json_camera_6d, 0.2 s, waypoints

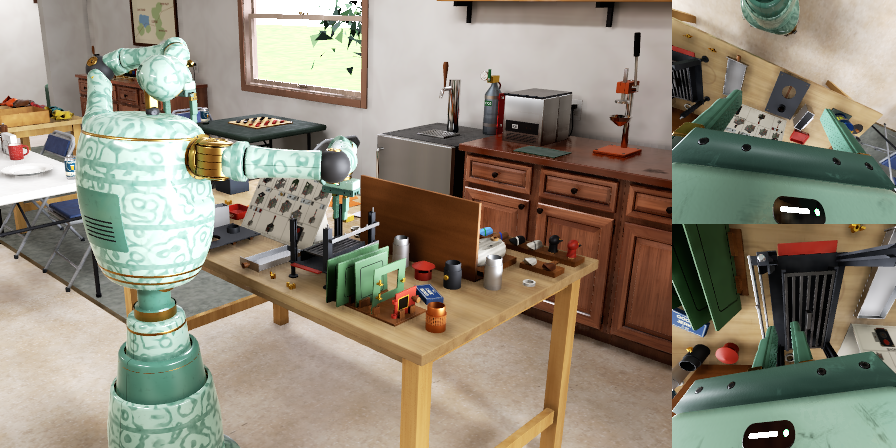R 14 -28 2205, -2 94 33, -87 -18 46, 20. L -508 -348 2281, 0 95 31, -82 -18 55, 110. Base. Camera 872, 0 -95 -31
{"right": {"position": [0.014, -0.028, 2.205], "rotation": [-0.496, 0.274, -0.824, -0.868, -0.181, 0.463], "gripper": 0.020}, "left": {"position": [-0.508, -0.348, 2.281], "rotation": [-0.577, 0.253, -0.776, -0.817, -0.177, 0.549], "gripper": 0.110}, "base": [0.000, 0.000, 0.000]}

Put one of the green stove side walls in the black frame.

{"right": {"position": [0.014, -0.028, 2.205], "rotation": [-0.496, 0.273, -0.824, -0.868, -0.181, 0.463], "gripper": 0.020}, "left": {"position": [-0.507, -0.348, 2.281], "rotation": [-0.577, 0.252, -0.776, -0.816, -0.177, 0.550], "gripper": 0.110}, "base": [0.024, 0.007, -0.078]}
